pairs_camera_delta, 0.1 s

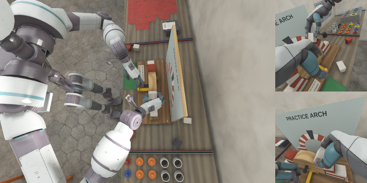R 98 25 793, 8 -41 91, 99 -3 -10, 49, tips 21 22 153, 30 91 154, 6 91 154. L -33 -70 894, 1 48 88, -76 -56 32, 74, tips 22 -10 154, 30 -105 155, 6 -105 155. Base. Camera 1024, -11 -30 -95

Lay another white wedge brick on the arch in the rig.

R: position x=+5 y=-5 z=+15 rotation rx=+0.2 ry=+0.0 rz=-1.4 grip=-15 thumb thumb_x=+1 thumb_y=+19 thumb_z=-3 index index_x=+0 index_y=-12 index_z=-2 middle middle_x=+0 middle_y=-7 middle_z=-2 | L: position x=-19 y=+49 z=+30 rotation rx=+2.7 ry=+1.2 rz=+1.6 grip=+1 thumb thumb_x=+0 thumb_y=+0 thumb_z=+0 index index_x=+0 index_y=+0 index_z=+0 middle middle_x=+0 middle_y=+0 middle_z=+0 | base forward=+0 left=+0 turn_left=+0.0
